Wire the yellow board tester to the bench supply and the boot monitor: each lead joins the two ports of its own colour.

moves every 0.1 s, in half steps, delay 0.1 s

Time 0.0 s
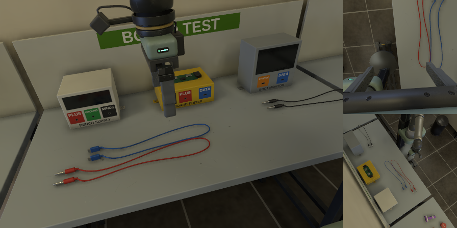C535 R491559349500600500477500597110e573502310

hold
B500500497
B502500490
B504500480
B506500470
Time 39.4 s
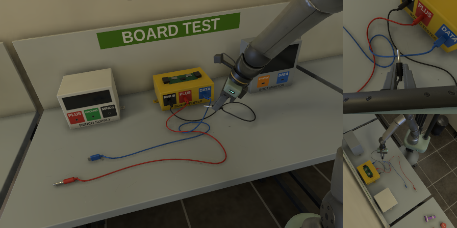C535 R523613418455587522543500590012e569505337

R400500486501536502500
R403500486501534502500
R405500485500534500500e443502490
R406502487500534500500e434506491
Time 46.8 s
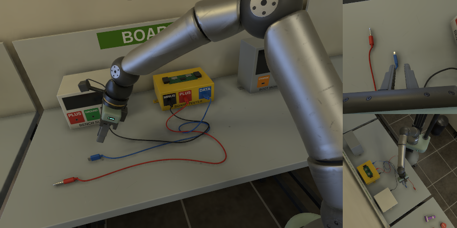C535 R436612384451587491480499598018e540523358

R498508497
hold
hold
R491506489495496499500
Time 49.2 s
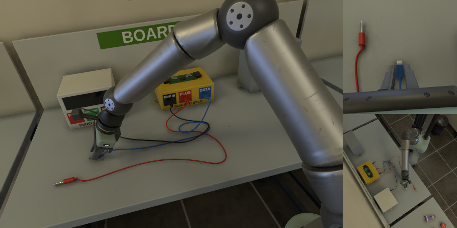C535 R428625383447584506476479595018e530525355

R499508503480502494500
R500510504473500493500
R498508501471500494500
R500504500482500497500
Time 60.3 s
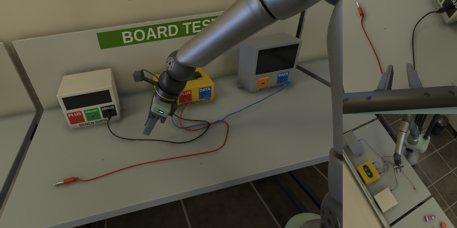C535 R466608386450587500500500600028e559510346

R406502449500478500500
R406502449500480500500
R406500449501482502500
R408500448501484502500
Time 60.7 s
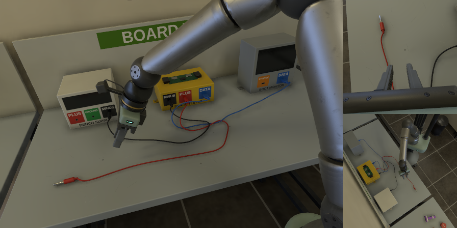C535 R448609376451587492485500599028e549514349

R406504449500486500500
R414508454500488500500
R424514460498492501500
R444522473498496501500
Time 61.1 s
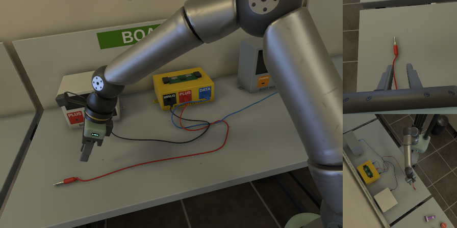C535 R428610364452587487473500596028e535520351

R465528484501498502500
R484518493
R495506499
R500500500500500500500
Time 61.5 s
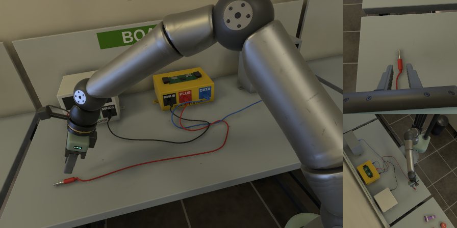C535 R419614360452587486471500596028e527525352

hold
R499502498
R493518497
R488536496
R488546496
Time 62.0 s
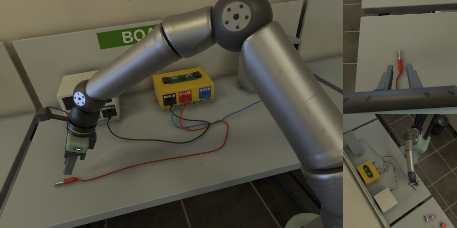C535 R418617360452587486471500596028e524527352

R492544498
R493536500
R495524499
hold
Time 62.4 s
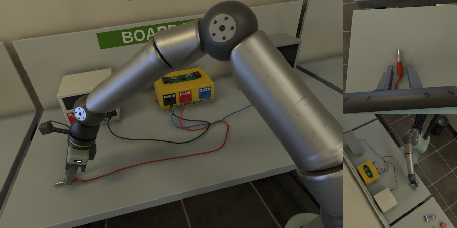C535 R416625359452587486471500596028e522530354

R500502500
R500500500500500500472
hold
hold
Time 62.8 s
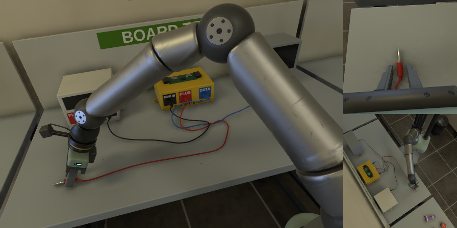C535 R416627359452587486471500596013e521531354

hold
hold
hold
R498478508
R495456519500504500500
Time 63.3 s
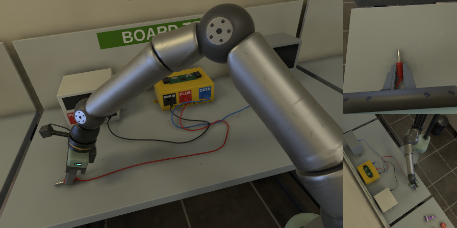C535 R416626359452587486471500596012e521531354

R492446533497522499500
R488448545496540500500
R486460550496550500500
R486476550496554500500
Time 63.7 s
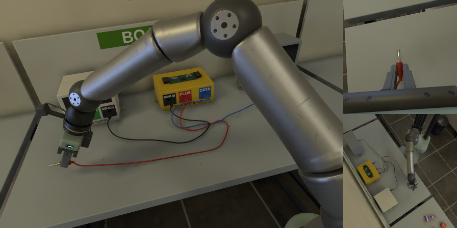C535 R413615367450586494492502600012e522527350

R487488548496556500500
R489492547497556499500
R490496546498554501500
R489498544497554502500
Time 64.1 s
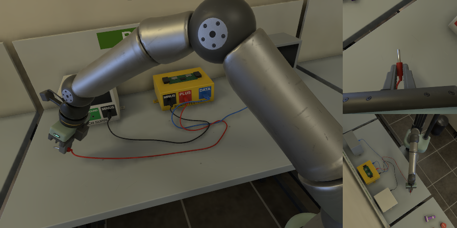C535 R410612379452586515539506592012e515525339

R491502543497554502500
R491504543497554502500
R492504545498554504500
R493504546498556504500
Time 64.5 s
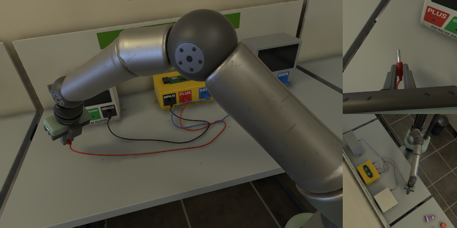C535 R408613389460586531572510568012e506529331

R490508548498556504500
R489510551498554504500
R489514556500548504500
R489518558500542504500
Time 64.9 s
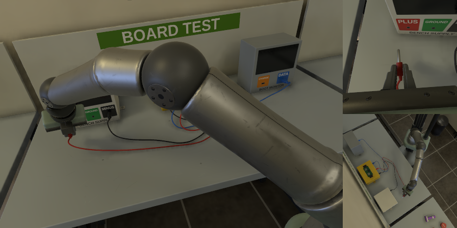C535 R406615401472586543593513534012e496540329

R491522550499524503500
R492518537
R495508519
R499502505500500500500
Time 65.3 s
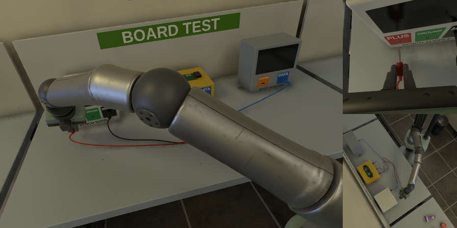C535 R404618409476586546596514524012e492549333

hold
hold
R499500503
R501500506
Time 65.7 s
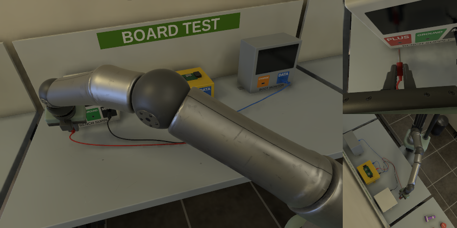C535 R404618409476586546596514524012e492549333

R502502508
R502500508
R501500509
R501500509
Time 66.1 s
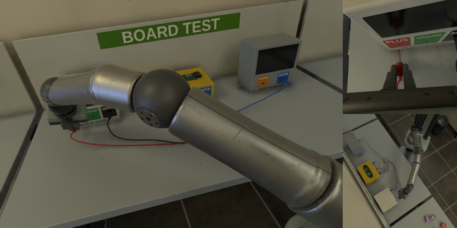C535 R405618411476586546596514524012e492549334

R500500507
R500500507
R498500513
R497500518501500502500
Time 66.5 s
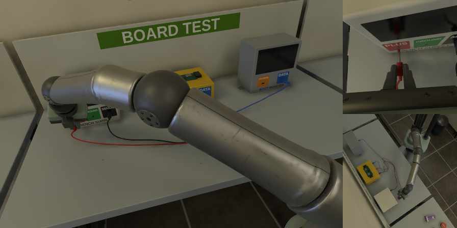C535 R404618413476586546596514524012e492551336

R495500519
R497498518
R497500518
R498498520
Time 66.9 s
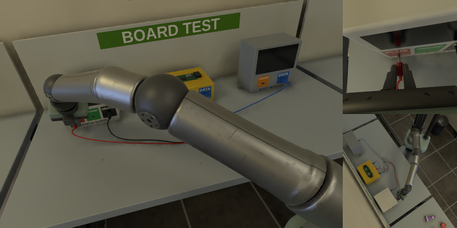C535 R404618416476586545596514524012e491554339

R497500523
R499500522
R498500527
R498500532
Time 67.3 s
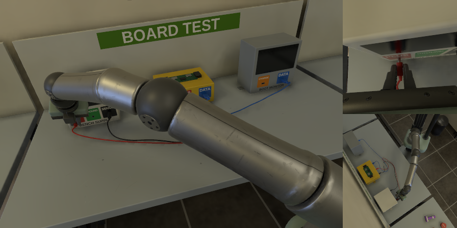C535 R403618418476586544596514524012e491557341

R498500539
R499500538505502501500
R501500525
R501498518
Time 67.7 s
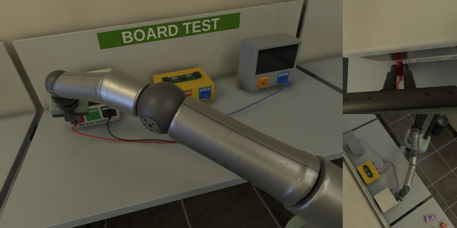C535 R403618420476587544596514523012e491560344

R500498512
R500498507
R501498506
R501498506
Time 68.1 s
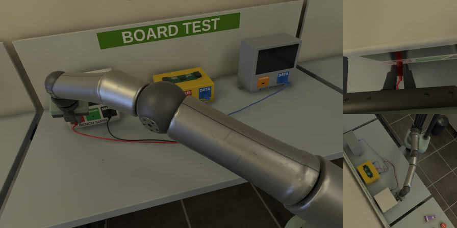C535 R403618420476586545596515523012e491559343

hold
hold
R501498502
R502498499503500501516
hold
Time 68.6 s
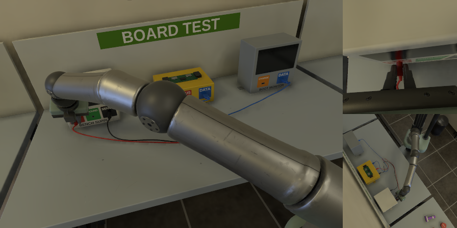C535 R403619420476586545596515524017e491558342

hold
hold
R501498497
R507480489
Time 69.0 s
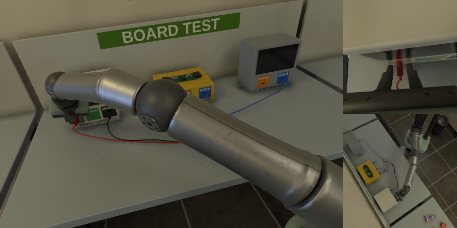C535 R403618420476585546596515524028e491558342

R512460477
R515438463501500497500
R520428453
R530428442501500497500
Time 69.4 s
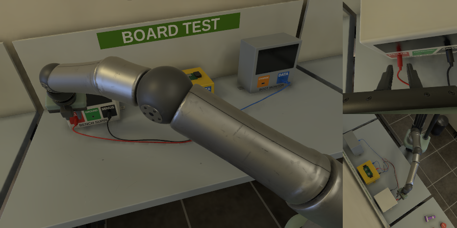C535 R406608414477585546596513524028e493550337

R546436441500500496500
R567452452501502495500
R587466466501502495500
R597478471500500493500
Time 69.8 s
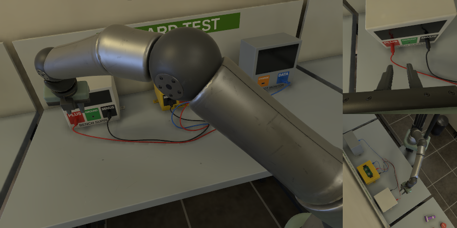C535 R418595402479585548597511523028e502532326

R600482477500500493500
R600484477500500493500
R601484478500500493500
R600484479500500493500
